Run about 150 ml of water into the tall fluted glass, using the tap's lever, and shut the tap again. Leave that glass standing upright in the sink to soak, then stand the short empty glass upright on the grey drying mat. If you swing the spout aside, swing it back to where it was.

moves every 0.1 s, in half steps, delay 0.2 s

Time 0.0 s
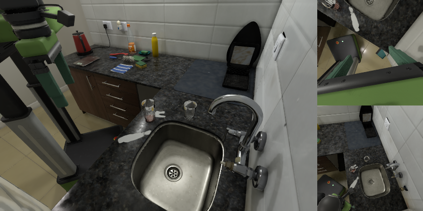C540 R432559339500600500528500404110e418492359

hold
R507500508502506496500
R517500521502516492500
R530498540502530486500
R543496555503540479500
R563494558501550474500
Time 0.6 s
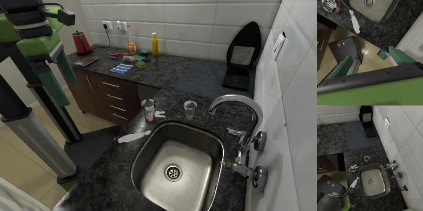C540 R434559341503600501522500403110e418492360

R584490551501558470500
R607486535497562468500
R624482523496564467500
R636478517492564465500
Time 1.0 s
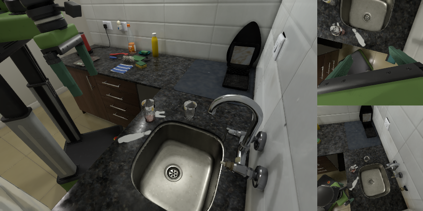C540 R446558350518598498491499400110e418492370

R640474522489564466500
R639470532486562469500
R635468546483560470500
R625464563481558474500
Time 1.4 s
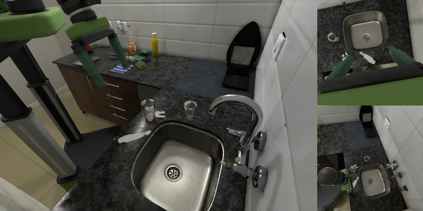C540 R469554353532593483454499411110e427492381

R612462581479556475500
R591460598477556478500
R570460610476556480500
R541456619475556482500
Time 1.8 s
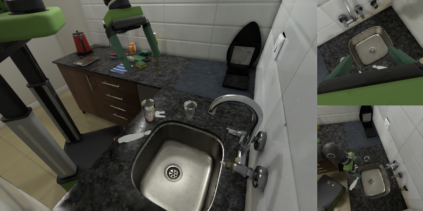C540 R490549365535585460425499433110e443492400

R515452624473558483500
R482450624471560486500
R452446617470562488500
R433448601470558493500
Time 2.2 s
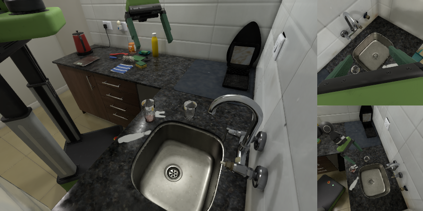C540 R496541385524574437407499463110e455492429

R425452580474552494500
R439462555478542499500
R462472538485532499500
R484482521490520502500
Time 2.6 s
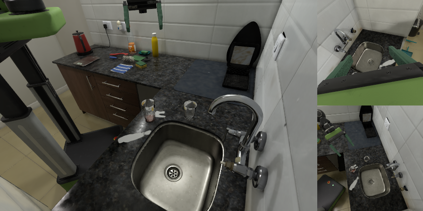C540 R486533403504560420400501495110e458492454

R495492511
hold
hold
hold
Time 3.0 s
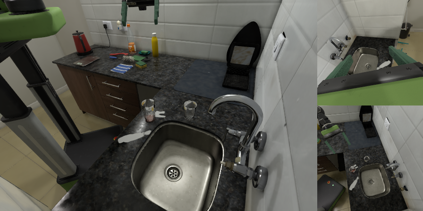C540 R482530407495556417400500506110e461492461

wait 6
R501504498
R501512498e503512499
R500522500e503522499
R500530500e502530501
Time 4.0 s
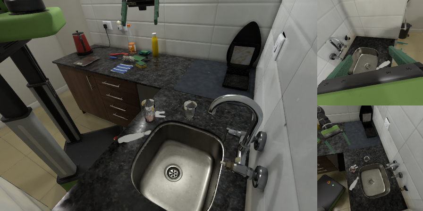C540 R482530406494556417400500507110e461492461

R500540500e502538501
R502548501e503546499
R502558501e501552498
R500564500e502554496
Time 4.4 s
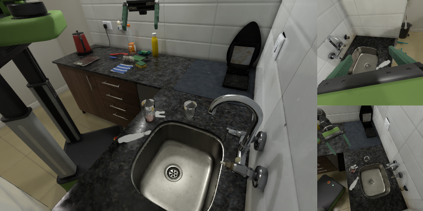C540 R482534406494556417400500507110e461497461

R500568500e500556496
R500568500e500556496
R500562500e501556498
R500562500e501556498
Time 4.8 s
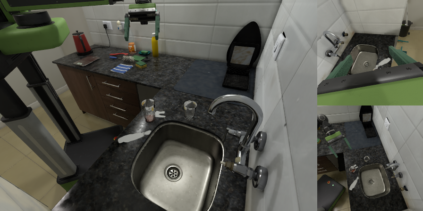C540 R482545406494557418400500507110e461507460

R500560500e500556500
R500560500e500556500
R500560500e502556501
R500560500e502556501
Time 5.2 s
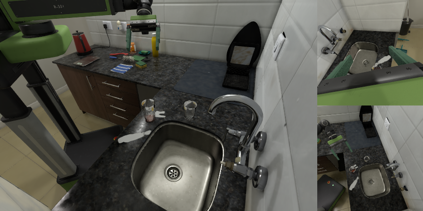C540 R482555406494557418400500507110e461517460

R500560500e501556498
R500562500e501556498
R500562500e501556498
R500562500e501556498
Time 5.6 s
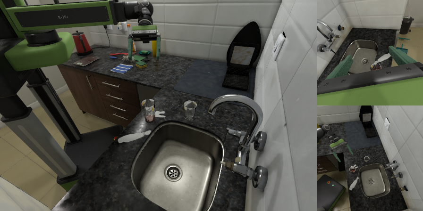C540 R482565406494557418400500507110e461527460

R502562501e503556499
R502562501e503556499
R500562500e503556499
R500560500e500556500
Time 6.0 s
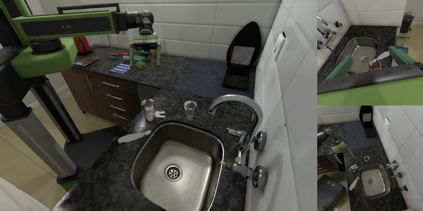C540 R482575406494557418400500507110e461537460

R500560500e500556500
R500562500e501556498
R500560500e500556500
R500560500e500556500
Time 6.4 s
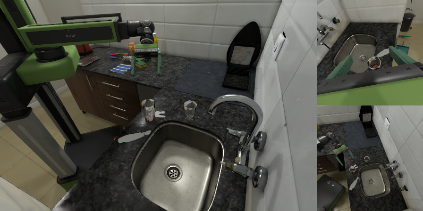C540 R482585406494557418400500507110e461547460

R500562500e501556498
R500562500e501556498
R500560500e501556498
R500562500e503556499
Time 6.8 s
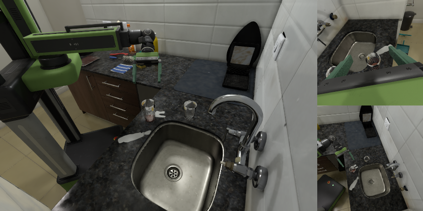C540 R482594406494557418400500507110e461557460

R500560500e502556501
R500556500e502556501
R500546500e502554505
R502536501e503542504
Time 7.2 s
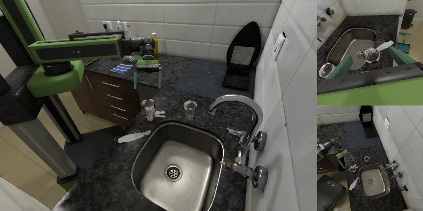C540 R482605406494557418400500507110e461567460

R502526501e501528503
R500514500
hold
hold
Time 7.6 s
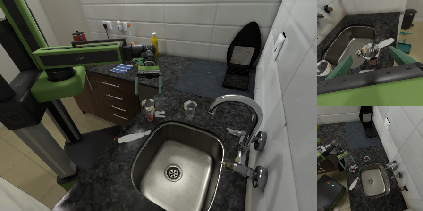C540 R483612406494556417400500507110e461575461

hold
R501514494507500499500
R501526485513500500500
R499540473521502499500
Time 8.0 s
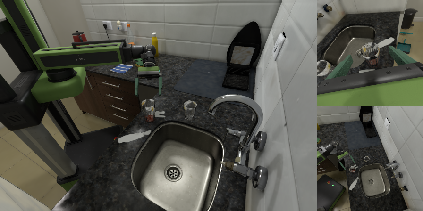C540 R482613406494556417400500507110e461575461

R498550466528500498500
R498556462532500497500
R497558459534500498500
R498552462532500497500
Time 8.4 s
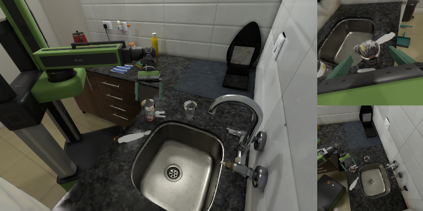C540 R482620402495566425400500507110e461575454

R500546467530500497484
R498534475523500498500
R500524482516500499500
R501514489510500498500
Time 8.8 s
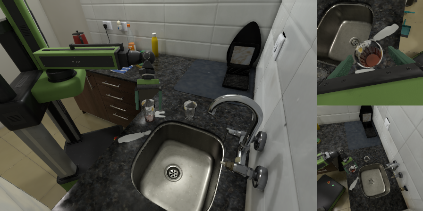C540 R482628395496579439400500507098e460575441

hold
hold
R500500500500500500460
R500500500500500500460
